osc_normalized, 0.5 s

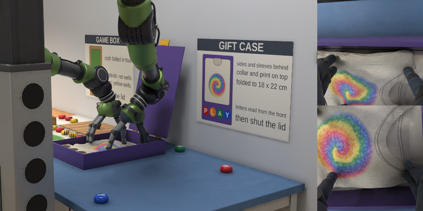R 400 71 39, -9 16 -98, 96 -25 -13, 123, tips 0 -71 146, 12 69 147, -12 70 146. L 421 194 38, -18 -5 -98, 94 -30 -16, 123, tips 0 71 145, 12 -69 146, -12 -69 147. Base. Camera -824 -1128 454, 75 64 -16, 65 -76 0

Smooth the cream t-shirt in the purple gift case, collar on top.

[0.008, 0.000, 0.008, 0.000, 0.000, 0.000, -0.91, 0.000, 0.015, 0.000, 0.000, -0.019, 0.000, 0.000, -0.022, 0.000, 0.009, -0.003, 0.009, 0.000, 0.000, 0.000, -0.90, 0.000, -0.027, -0.002, 0.000, 0.022, 0.000, 0.000, 0.018, 0.000, 0.000, 0.000, 0.000]
